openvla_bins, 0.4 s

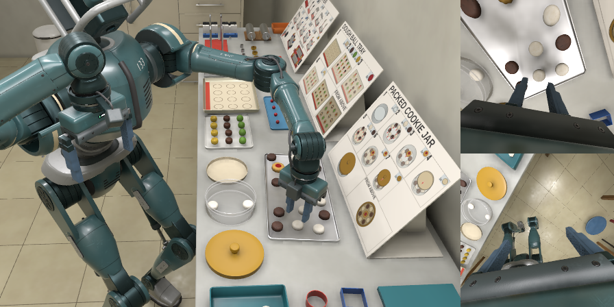R -239 10 796, -1 80 60, -60 47 -65, 110. L 172 149 1073, -2 79 61, 73 42 -53, 38. Base. Camera 821, 1 -80 -60

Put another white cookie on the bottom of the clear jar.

128 128 128 128 128 128 255 129 130 129 128 127 127 88 128 128 128
